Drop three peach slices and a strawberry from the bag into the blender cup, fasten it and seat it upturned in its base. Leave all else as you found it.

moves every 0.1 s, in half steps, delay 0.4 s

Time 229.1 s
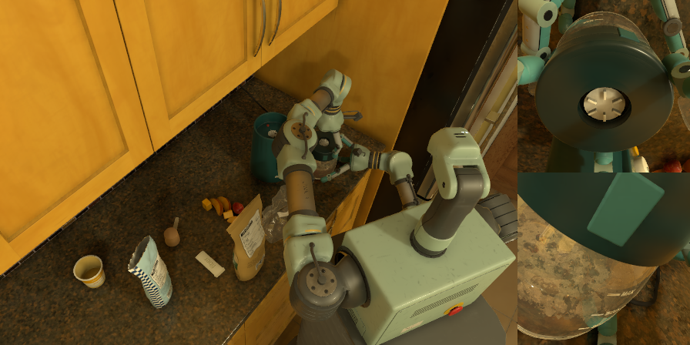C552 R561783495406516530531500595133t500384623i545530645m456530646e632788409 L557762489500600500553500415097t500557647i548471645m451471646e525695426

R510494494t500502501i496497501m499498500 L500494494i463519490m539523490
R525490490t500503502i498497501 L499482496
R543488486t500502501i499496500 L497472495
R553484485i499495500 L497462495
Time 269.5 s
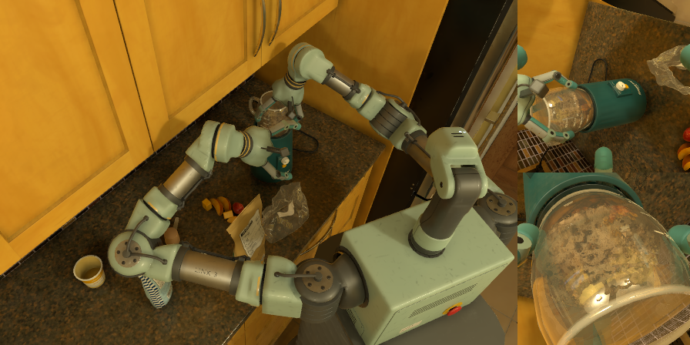C552 R516732492470594516417466543104t500440647i552531647m448528646e594707459 L517705431559564549526543413126t500571647i562464646m439464647e443699354

hold
hold
hold
hold
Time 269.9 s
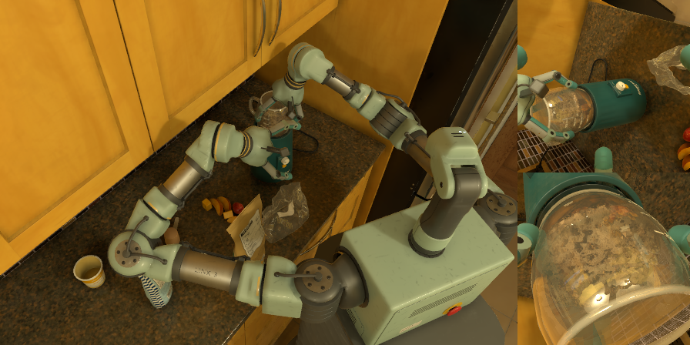C552 R516732492470594516417466543104t500440647i552531647m448528646e594707459 L517705431559564549526543413126t500571647i562464646m439464647e443699354

R505500497
Rt500523500i470481498m531484497
Rt500501504i496496505m505499505
Rt500482501i516507501m485510501
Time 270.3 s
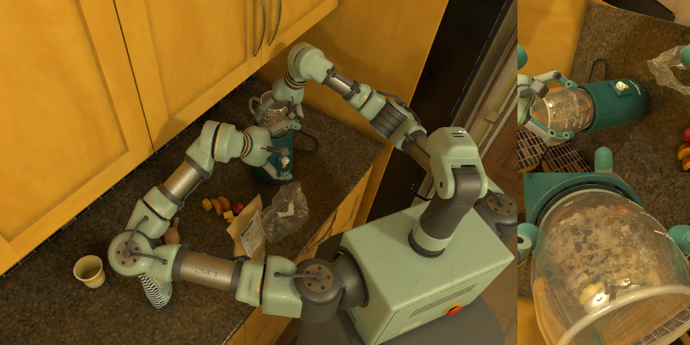C552 R516732492470594516417466543104t500440647i552531647m448528646e594707459 L517705431559564549526543413126t500571647i562464646m439464647e443699354

Rt500479498i519509498m482511499
Rt500482497i518509496m481512496
R502496499t500493498i508504497m492505497
Ri502501499m498502499
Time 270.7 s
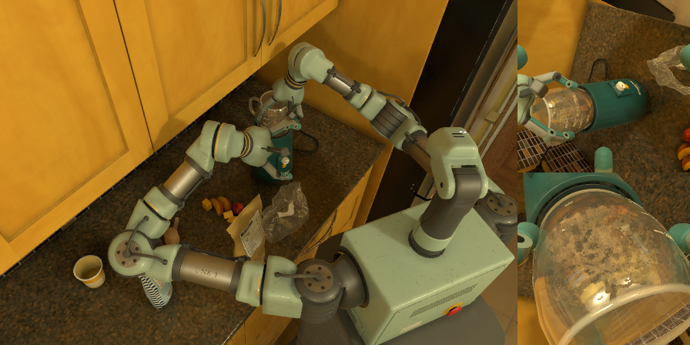C552 R516732491470594516417466543106t500439648i553532648m447529648e594707459 L517705431559564549526543413126t500571647i562464646m439464647e443699354

Ri499500500m501500500
hold
hold
hold
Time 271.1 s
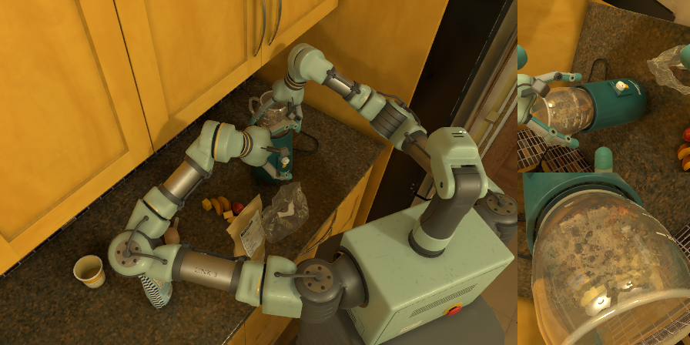C552 R516733492470594516417466543142t500418646i572541646m428541646e594707459 L517705431559564549526543413126t500571647i562464646m439464647e443699354

hold
R503496497
hold
R503494497
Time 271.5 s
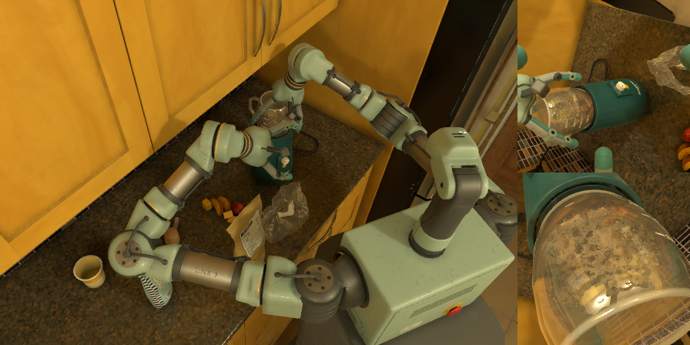C552 R516732491470594516417466543142t500417646i571541646m429541646e594707459 L517705431559564549526543413126t500571647i562464646m439464647e443699354

hold
hold
R507492498
R514480493503498505500
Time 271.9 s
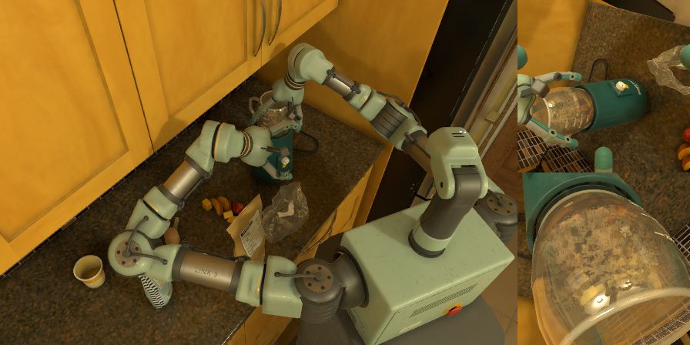C552 R516732491470594516417466543142t500417646i571541646m429541646e594707459 L517705431559564549526543413126t500571647i562464646m439464647e443699354

R524462488505498512500
R534446482508500517500
R541436478510500519500e548502521
R550434476511500521500
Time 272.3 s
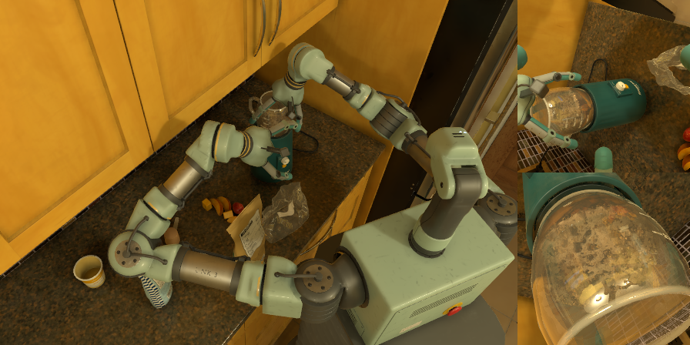C552 R516732491470594516417466543142t500417646i571541646m429541646e594707459 L517705431559564549526543413126t500571647i562464646m439464647e443699354

R557438471511500521500
R576448462512500524500
R596458450513500528500
R612468442515500531500e623540520
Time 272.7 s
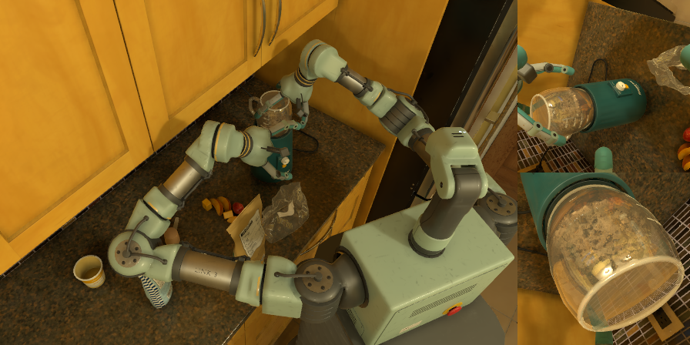C552 R521724489462590521420457541142t500417646i571541646m429541646e601707462 L517705431559564549526543413126t500571647i562464646m439464647e443699354

R619476438515500531500e631550511
R608482443512498526500e611544504
R588486455509498521500
R558492469
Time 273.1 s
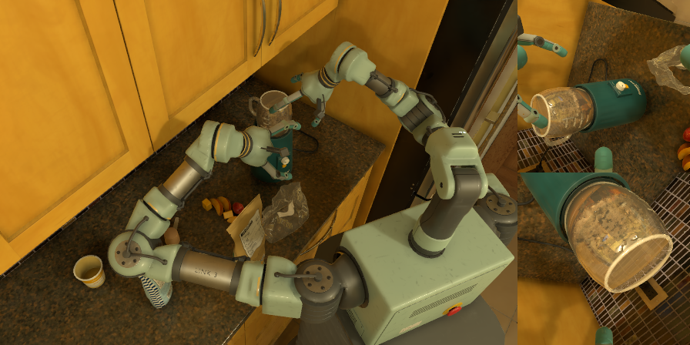C552 R530716484452584526425445538142t500417646i571541646m429541646e614709466 L517705431559564549526543413126t500571647i562464646m439464647e443699354

R529496483502500507500
hold
hold
R502498499
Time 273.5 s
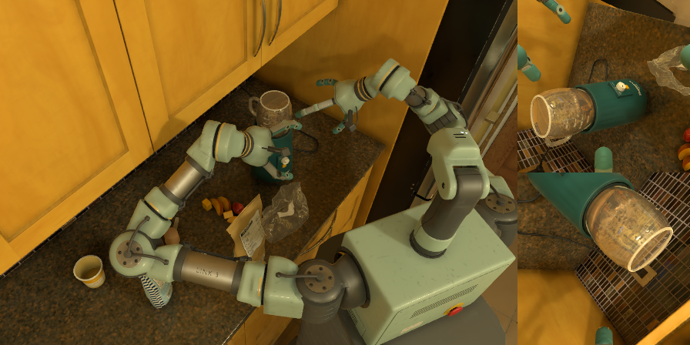C552 R546713476440573532435432533142t500417646i571541646m429541646e634715467 L517705431559564549525543413126t500571647i562464646m439464647e443700354

hold
hold
hold
R502498501
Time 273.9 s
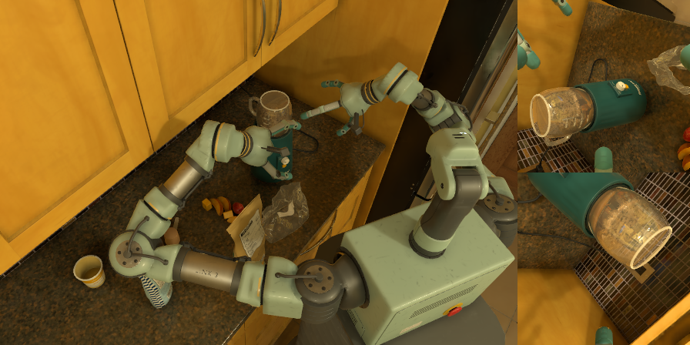C552 R549712474438571533437429532142t500417646i571541646m429541646e638716467 L517705431559564549526543413126t500571647i562464646m439464647e443700354

hold
hold
hold
hold
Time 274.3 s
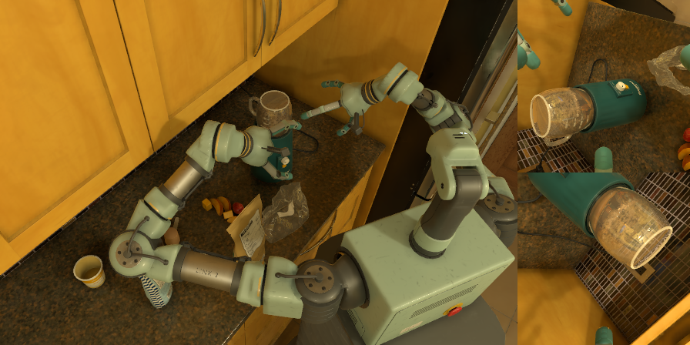C552 R550712474438571533437429532142t500417646i571541646m429541646e638716466 L517705431559564549526543413126t500571647i562464646m439464647e443700354

hold
hold
hold
hold
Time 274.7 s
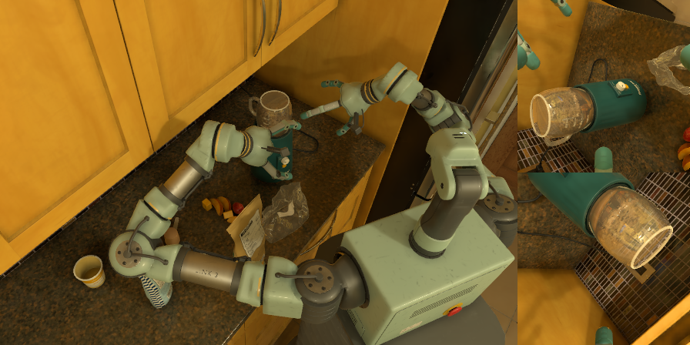C552 R549713474438571533437429532142t500417646i571541646m429541646e638716466 L517705431559564549526543413126t500571647i562464646m439464647e443700354

hold
hold
hold
hold
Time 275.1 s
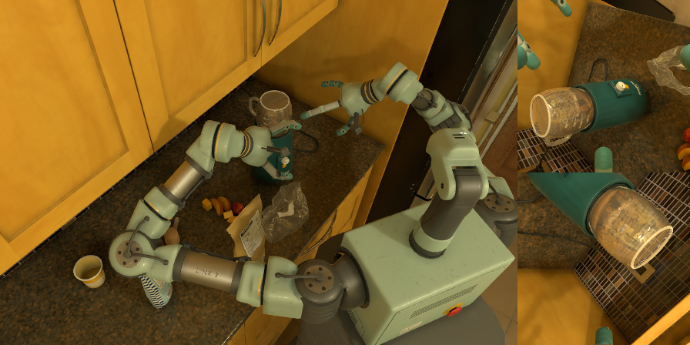C552 R549713474438571533437429532142t500417646i571541646m429541646e638716466 L517705431559564549526543413126t500571647i562464646m439464647e443700354

hold
hold
hold
hold
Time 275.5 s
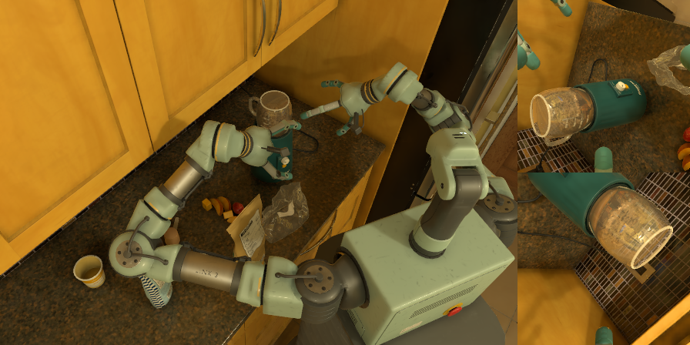C552 R549713474438571533437429532142t500417646i571541646m429541646e638716466 L517705431559564549526543413126t500571647i562464646m439464647e443700354

hold
hold
hold
hold
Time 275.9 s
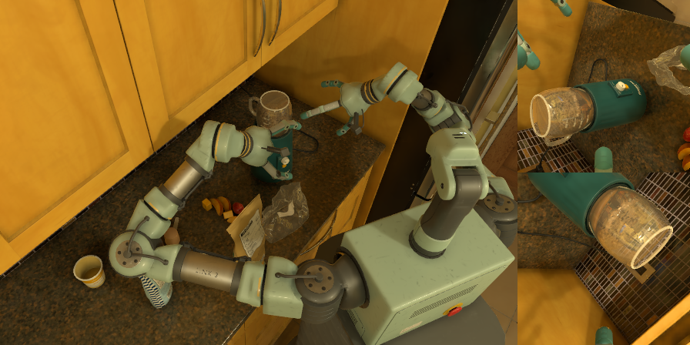C552 R549713474438571533437429532142t500417646i571541646m429541646e638716466 L517705431559564549526543413126t500571647i562464646m439464647e443700354

hold
hold
hold
hold
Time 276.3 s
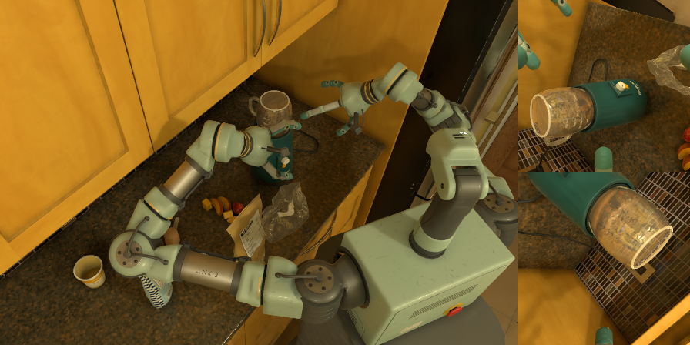C552 R549713474438571533437429532142t500417646i571541646m429541646e638716466 L517705431559564549526543413126t500571647i562464646m439464647e443700354

hold
hold
hold
hold
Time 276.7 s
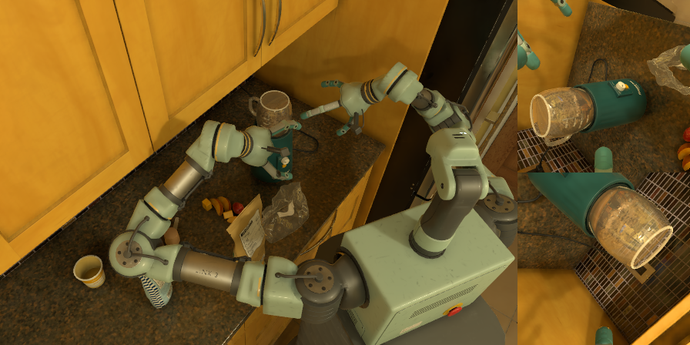C552 R549713474438571533437429532142t500417646i571541646m429541646e638716466 L517705431559564549526543413126t500571647i562464646m439464647e443700354

hold
hold
hold
hold
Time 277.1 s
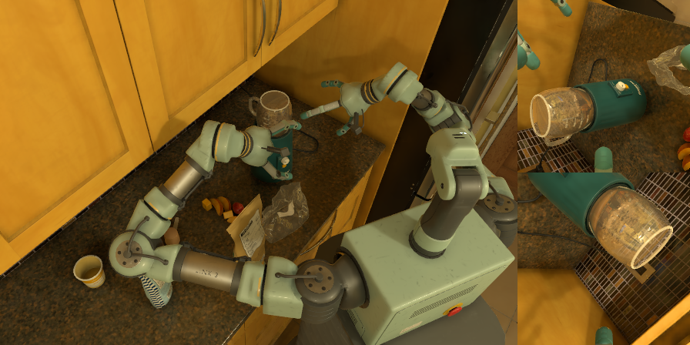C552 R549713474438571533437429532142t500417646i571541646m429541646e638716466 L517705431559564549526543413126t500571647i562464646m439464647e443700354

hold
hold
hold
hold
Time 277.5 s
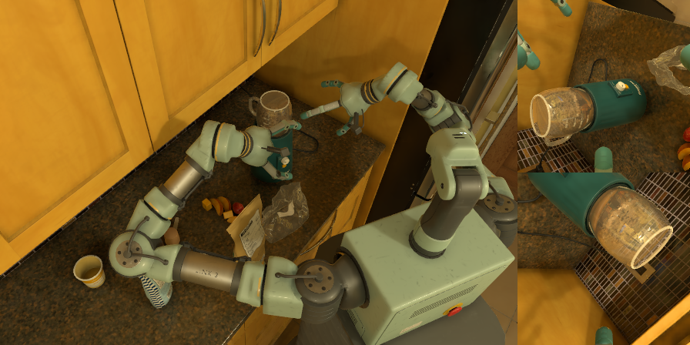C552 R549713474438571533437429532142t500417646i571541646m429541646e638716466 L517705431559564549526543413126t500571647i562464646m439464647e443700354

done
